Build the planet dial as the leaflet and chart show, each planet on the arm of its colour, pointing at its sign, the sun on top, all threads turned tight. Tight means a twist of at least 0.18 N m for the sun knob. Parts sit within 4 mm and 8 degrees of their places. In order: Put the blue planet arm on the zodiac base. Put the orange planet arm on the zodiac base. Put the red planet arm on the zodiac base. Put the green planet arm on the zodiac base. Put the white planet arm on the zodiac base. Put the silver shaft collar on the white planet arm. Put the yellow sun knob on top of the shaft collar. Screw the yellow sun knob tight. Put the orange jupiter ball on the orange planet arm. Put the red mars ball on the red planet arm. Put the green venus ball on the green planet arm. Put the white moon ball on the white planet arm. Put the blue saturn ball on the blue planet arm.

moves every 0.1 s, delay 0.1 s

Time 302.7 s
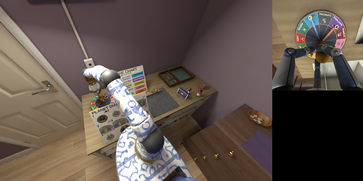C551 R412672379500600500597500477022t500483641i508494642m472515645e467580328

Rt500502501i486502496m509498498
Rt500495503i493506501m499505502
Rt500494503i496508502m497507503
Rt500496502i495507501
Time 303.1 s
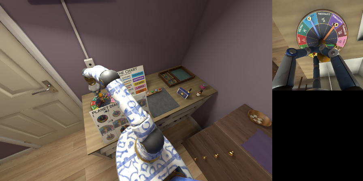C550 R411672379500600500596500472019t500481644i506494643m476509644e468579328

Rt500504499i489503496m506501499
Rt500511496i485496491m515495495
Rt500507497i491499494m512497496
Rt500495500i508509501m504501499
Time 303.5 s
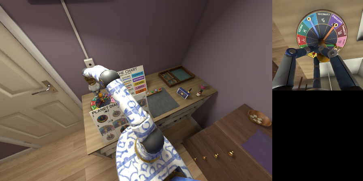C550 R411672379500600500596500472020t500482644i504493643m475510645e467579328

Rt500486502i523518504m497506502
Rt500485502i527521504m495507502
Ri527522504m494507502
Rt500496501i519519501m496505501
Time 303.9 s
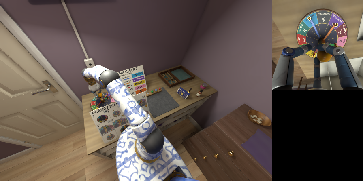C550 R411672379500600500596500472038t500470646i521502645m474514646e467579328

Ri505511500m498502500
Ri496503501m500500499
R500500500500491500500i493498501m501499500
R500500500500479500500e505502505
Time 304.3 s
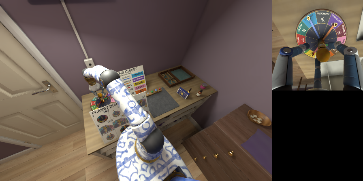C550 R412672379500600500596500472057t500466647i535520646m470518647e467579328

R500500500500467500500
R501499500500457500500
R501499501501451501500
R501500502501450501500m505502499
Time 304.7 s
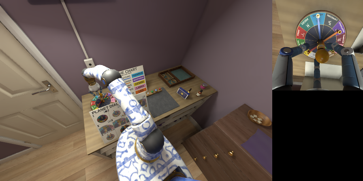C550 R412672378501600499599500516054t500466647i530517647m467515647e470580330

R502500503501450500500m506502499
R502500503500449500500m510503499e509505510
R501499504500449500500m513505499
R500499504500450501500m516505498
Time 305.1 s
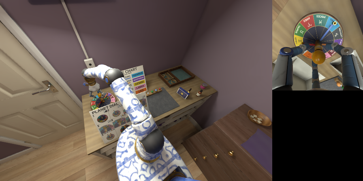C550 R412672378501600499555500584057t500466647i530517647m460512647e473581334

R498499502501449501500m517504497
R498499500500450501500t500501500i498499500m511503498
R499500499500456500500t500505500i495497500m500500499e506506506
R500500499500464500500t500505500m495499501
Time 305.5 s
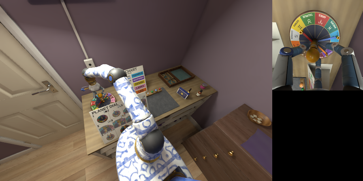C550 R412672379500600500494500600051t500466647i529517647m474519646e475583336

R500500500500477500500t500501500i495497500
Ri495497500
R502500502500498500500i495497500
Ri495497500
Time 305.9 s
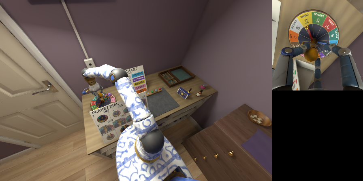C550 R411672379500600500459500591048t500467647i523514647m469518647e476584337

R502500501500509500500i495497500
R502500501500522500500i495497500
R501500501500534500500i495497500
R500499500500544499500i495497500
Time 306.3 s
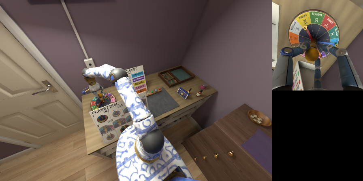C550 R412672379500600500479500598043t500467647i517510647m469518647e476583336

R500499500500549499500i495497500e495497495
R500500500500550500500i495497500
R500500499500550500500i494497500
R499500498499550500500i494497499
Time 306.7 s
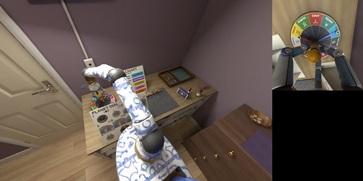C551 R412672379500600500547500588040t500468647i511506647m468523647e473581334

R498500498499550500500i496498499m500496499
R498500498500550500500t500505499i493496496m506491498
R498499497500550499500t500511497i485493491m516485495
R499499497499550499500t500517493i477489483m526479490e494498494
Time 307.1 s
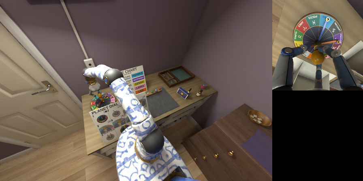C551 R412672379500600500590500543042t500470647i511504648m464526647e471580331

R498499498499544500500t500516493i473489481m528478488
R497499497500536500500t500511495i471491481m527479488
R496498497500523500500t500505499i474496485
R497497498500510500500t500500501i479500490m518482493
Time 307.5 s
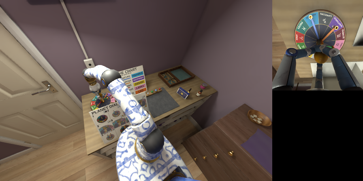C551 R412673379501600500598499481026t500486640i509493643m472524646e468580329

Rt500494503i487505496m508491497
Rt500488504i495509501m497502501
hold
Rt500495502i494507500m500502501
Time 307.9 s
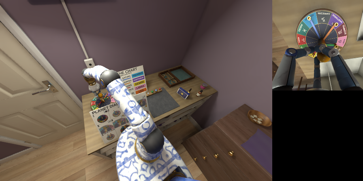C550 R411672379500600500596500472022t500480643i508494644m475512645e468580328

Rt500508498i485501493m511496497
Rt500516493i477497485m520490491
Ri477497485m520490491
Rt500511496i480498489m520491492
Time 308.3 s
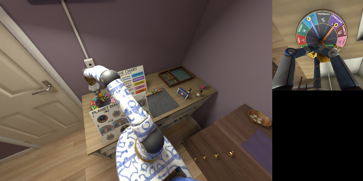C550 R411672379500600500596500472020t500481643i503493642m475512645e468580328

Rt500503499i488502496m509500497
Rt500497502i496507502m498507502
Rt500496502i498508502m496509503
hold
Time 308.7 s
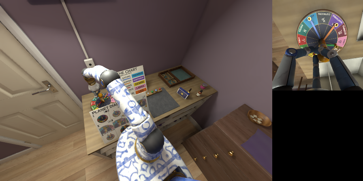C550 R411672379500600500596500472015t500481644i502493643m480505642e468580328

Rt500501500i496507500m501506501
Rt500509497i487502494m511498497
Rt500515493i479497487m520493491
Ri480497487
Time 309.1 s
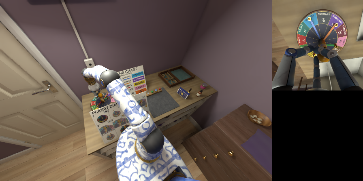C550 R411672379500600500596500472018t500480645i502493642m477509644e468580328

Rt500506498i488502495m511499497
Rt500499501i497507501m499507502
Rt500496501i500509503m495510504
Rt500498500m497509503
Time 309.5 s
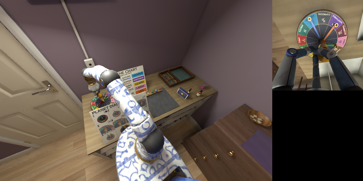C550 R411672379500600500596500472014t500481645i501493643m482504643e468580328

Ri499508502
Rt500507498i492504497m508501498
Rt500514494i484499490m517495493
Rt500515493i481498488m519494491
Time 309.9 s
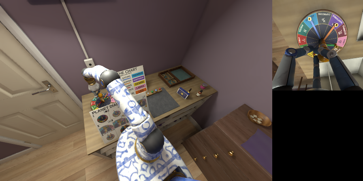C550 R411672379500600500596500472016t500481645i501493642m479507644e468580328

Rt500506497i489503495m510499496
Rt500499500i498507501m499507501
Rt500496501i501509503m495510504
Ri502507503m494507504
